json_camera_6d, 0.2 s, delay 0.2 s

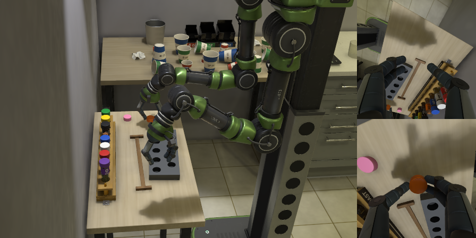R -130 -8 1933, -4 84 55, 100 8 -5, 28, tips 0 -21 144, 12 24 146, -12 24 146. L -65 136 1460, -4 84 55, -89 22 -40, 44, tips 0 31 145, 12 -30 147, -12 -30 146. Base. Camera 1984, 4 -84 -54
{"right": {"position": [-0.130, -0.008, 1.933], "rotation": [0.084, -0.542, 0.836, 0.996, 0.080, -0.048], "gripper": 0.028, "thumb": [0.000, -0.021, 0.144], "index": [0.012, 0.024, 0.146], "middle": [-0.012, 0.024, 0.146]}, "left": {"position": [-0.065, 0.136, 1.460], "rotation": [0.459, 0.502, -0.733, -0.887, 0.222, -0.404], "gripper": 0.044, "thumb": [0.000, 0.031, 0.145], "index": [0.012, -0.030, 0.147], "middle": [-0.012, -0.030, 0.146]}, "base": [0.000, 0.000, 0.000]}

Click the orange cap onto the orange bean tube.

{"right": {"position": [-0.164, -0.050, 1.838], "rotation": [0.073, -0.542, 0.837, 0.997, 0.065, -0.045], "gripper": 0.013, "thumb": [0.000, -0.004, 0.137], "index": [0.012, 0.008, 0.141], "middle": [-0.012, 0.009, 0.141]}, "left": {"position": [-0.065, 0.136, 1.459], "rotation": [0.459, 0.502, -0.733, -0.887, 0.222, -0.404], "gripper": 0.043, "thumb": [0.000, 0.031, 0.146], "index": [0.012, -0.029, 0.147], "middle": [-0.012, -0.030, 0.146]}, "base": [0.000, 0.000, 0.000]}
